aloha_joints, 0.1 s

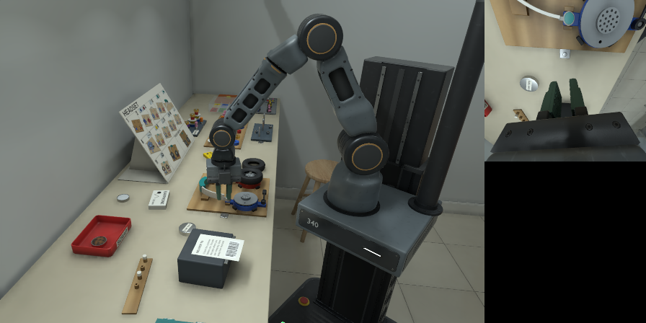R joints 52 22 123 0 35 -101, 290 -291 94, 0 0 -100, -76 65 1, 18. Torso joints 503. Base. Camera 898 312 621, -67 -59 -44, -67 74 3
[0.902, 0.377, 2.152, -0.002, 0.619, -1.768, 0.19, 0.503, 0.000, 0.000, 0.000]

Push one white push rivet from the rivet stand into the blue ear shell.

[0.790, 0.459, 2.018, -0.002, 0.671, -1.761, 0.19, 0.503, 0.000, 0.000, 0.000]
